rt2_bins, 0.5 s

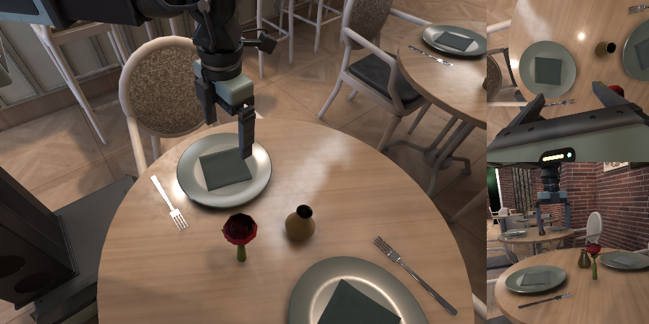R 458 -460 968, 0 0 -100, 4 -100 0, 110. Camera 265 -803 1359, 35 53 -77, 82 -57 -2

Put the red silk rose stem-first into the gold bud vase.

0 91 53 128 128 128 155 0
